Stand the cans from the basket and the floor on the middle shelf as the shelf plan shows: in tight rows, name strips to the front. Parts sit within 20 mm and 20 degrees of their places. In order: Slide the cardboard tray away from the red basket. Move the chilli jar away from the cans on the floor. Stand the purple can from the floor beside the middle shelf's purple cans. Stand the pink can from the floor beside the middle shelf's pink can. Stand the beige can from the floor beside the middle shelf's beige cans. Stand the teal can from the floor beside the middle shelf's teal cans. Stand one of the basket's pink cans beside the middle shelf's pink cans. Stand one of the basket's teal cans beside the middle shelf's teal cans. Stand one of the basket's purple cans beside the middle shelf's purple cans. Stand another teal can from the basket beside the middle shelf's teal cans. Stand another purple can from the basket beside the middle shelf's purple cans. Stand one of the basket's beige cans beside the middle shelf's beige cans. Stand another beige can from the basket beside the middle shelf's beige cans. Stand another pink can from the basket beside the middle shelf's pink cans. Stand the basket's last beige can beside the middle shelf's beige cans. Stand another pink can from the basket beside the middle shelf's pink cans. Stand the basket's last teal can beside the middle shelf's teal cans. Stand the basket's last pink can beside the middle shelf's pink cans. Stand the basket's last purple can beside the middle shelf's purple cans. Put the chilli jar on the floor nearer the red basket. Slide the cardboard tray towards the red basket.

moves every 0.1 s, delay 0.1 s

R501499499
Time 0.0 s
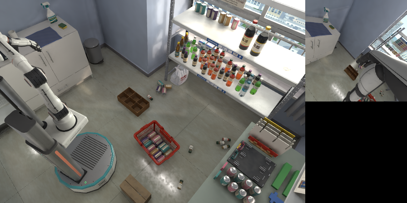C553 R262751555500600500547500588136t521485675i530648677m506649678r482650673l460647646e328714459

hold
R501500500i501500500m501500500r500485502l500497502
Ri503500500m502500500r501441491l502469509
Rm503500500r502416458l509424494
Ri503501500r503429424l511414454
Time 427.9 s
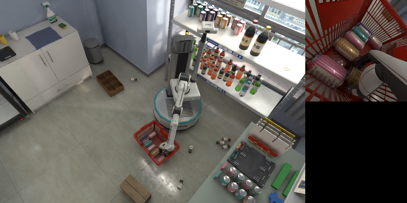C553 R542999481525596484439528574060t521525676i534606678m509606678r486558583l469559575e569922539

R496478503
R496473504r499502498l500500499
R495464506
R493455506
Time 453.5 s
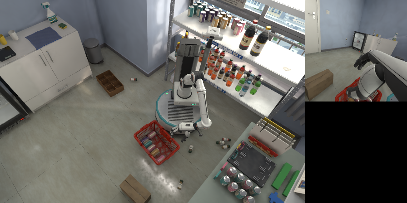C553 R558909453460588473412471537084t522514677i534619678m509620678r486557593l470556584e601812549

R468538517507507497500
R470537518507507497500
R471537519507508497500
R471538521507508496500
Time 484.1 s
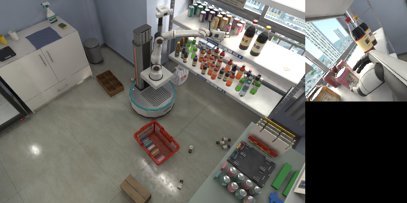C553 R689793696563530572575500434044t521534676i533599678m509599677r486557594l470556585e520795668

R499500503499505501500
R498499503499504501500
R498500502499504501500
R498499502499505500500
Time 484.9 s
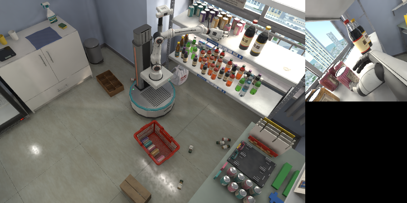C553 R688794698571534562565500424044t521534676i533599678m509599677r486557594l470556585e519794668

R501499504499503500500
R504499505
R506500507
R507500508
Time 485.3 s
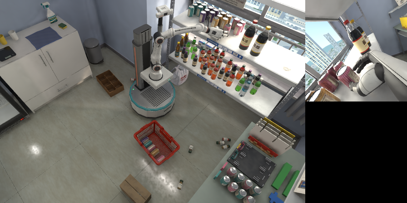C553 R690793700573534559563500422044t521534676i533600678m509599677r486557594l470556585e521795669

R509500510
R511499512
R513500514i501499500
R514499515
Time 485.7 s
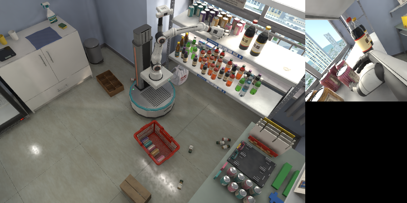C553 R695794705573535559563500422045t521534676i533600678m509599677r486557594l470556585e527795670

R515499517t501500501
R515499516
R512499513i500499500
R510499511i499499500
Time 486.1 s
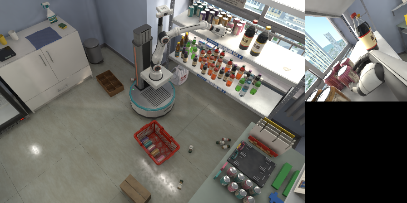C553 R702794712573535559563500422045t521533677i534599678m509599677r486557594l470556585e535797673

R508499509
R506499507t500501500
R504498505t500502499i500499500
R504499505
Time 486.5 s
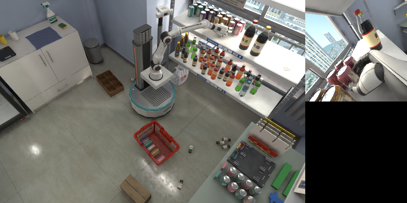C553 R705794716573535559563500422045t521533677i533599678m509599677r486557594l470556585e539798675

R504499504
R503499504
hold
Ri500498500
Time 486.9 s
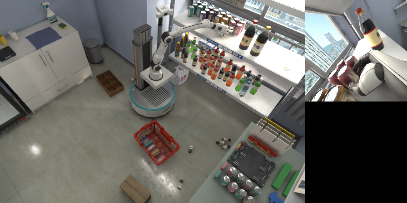C553 R707794718573534559563500422044t521534677i534599678m509599677r486557594l470556585e541799675

hold
hold
hold
Ri500499499
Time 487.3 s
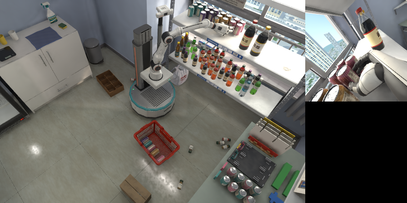C553 R707794718573534559563500422043t521534676i534598678m509599677r486557594l470556585e541799675

hold
R500499499
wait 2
Rt501500500i500501500
R498499499t500496500i500504500m500503500
R493499495t500495500i500505500m500504500
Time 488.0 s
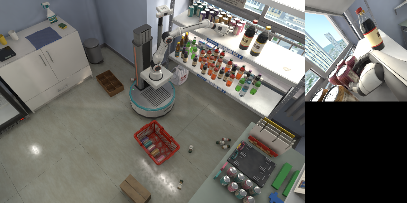C553 R707794717573534559563500422045t522533676i534599678m509600677r486557594l470556585e541799675

R488499490
R482498485
R477496482
R470490476t500501500
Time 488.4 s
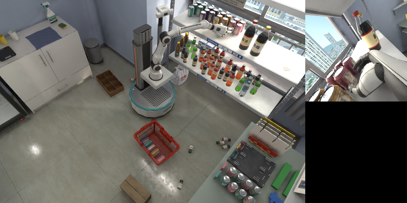C553 R700793712573534559563500422053t521529676i534603678m509603677r486557594l470556585e533796672

R465485472
R462481470
R461479467
R461479465
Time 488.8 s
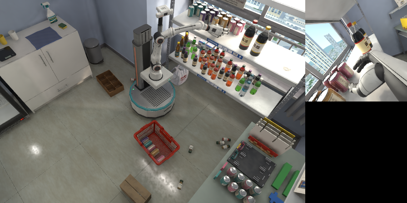C553 R684786698574533559563500422052t521530676i534603678m509603677r486557594l470556585e516794668

R462480464
R463484464
R463486463
R464491464
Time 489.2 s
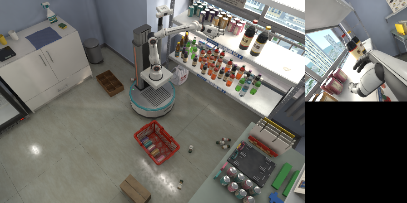C553 R667779683573534559563500422052t521530676i534603678m509603677r486557594l470556585e501796667

R467494466t500496500i500503500m500503500
R474498473500500501500i500504500m500504500
R483501480500500502500t500496500
R490506484500501503500
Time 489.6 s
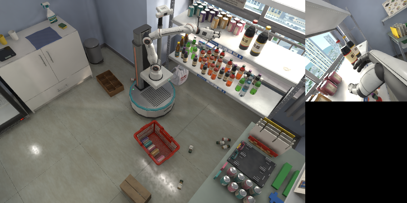C553 R656778671573534559563500422059t521526676i534607678m509607677r486557594l470556585e491798671

R494510484501502503500
R497516484502503504500
R498521483502504506500
R499523482502505507500
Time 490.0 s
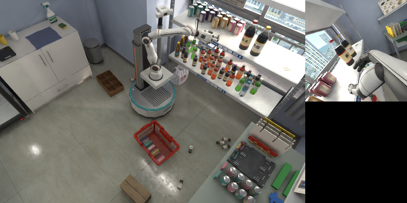C553 R654785664573537557559506420060t521526676i534607678m509607677r486557594l470556585e490798673

R500525480502505507500
R500529480503505508500
R500530479503506508500
R499531479503507508500
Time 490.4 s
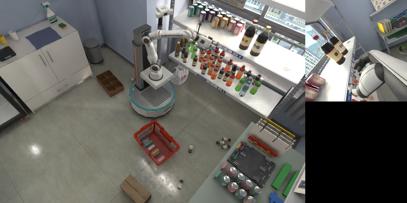C553 R654798655573543553551516416060t521526676i534607678m509607677r486557594l470556585e492798674

R498533479503507508500
R497534478503508509500
R497534477503508509500
R496534477503508509500
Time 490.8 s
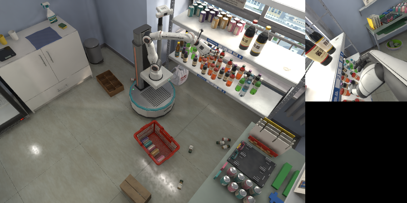C553 R653813645573549547539526412060t521526676i534607678m509607677r486557594l470556585e494797674

R494536477503509509500
R493535477503509509500
R492535477503510510500
R491535477502510509500
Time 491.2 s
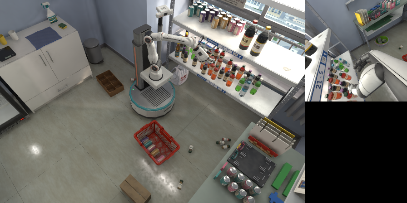C553 R651829635572556540522536409060t521526676i534607678m509607677r486557594l470556585e497796674

R490535477502510509500
R488535477502510509500
R487533477501510509500
R485534477501511509500
